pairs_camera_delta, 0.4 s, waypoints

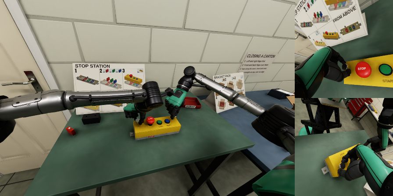R 136 91 504, -6 84 53, -67 36 -64, 12, tips 15 28 125, 16 63 125, 7 45 63, -10 42 56, -22 41 52. L -46 107 463, -5 85 52, 60 45 -67, 9, tips 21 -31 124, 15 -65 125, 7 -45 63, -9 -42 56, -22 -42 51. Base. Camera 1298, 5 -85 -53

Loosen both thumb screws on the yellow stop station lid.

R: position x=+1 y=+0 z=+0 rotation rx=-2.7 ry=+43.8 rz=+27.2 grip=+4 thumb thumb_x=+1 thumb_y=-2 thumb_z=-1 index index_x=+0 index_y=+3 index_z=+0 middle middle_x=+0 middle_y=+0 middle_z=+1 ring ring_x=+0 ring_y=+1 ring_z=+0 little little_x=+0 little_y=+0 little_z=+0 | L: position x=+1 y=+0 z=-1 rotation rx=-2.4 ry=+43.8 rz=+27.2 grip=+7 thumb thumb_x=-4 thumb_y=+6 thumb_z=+0 index index_x=+0 index_y=-5 index_z=+0 middle middle_x=+0 middle_y=+1 middle_z=+5 ring ring_x=-1 ring_y=+1 ring_z=+3 little little_x=+0 little_y=+1 little_z=+4 | base forward=+0 left=+0 turn_left=+0.0
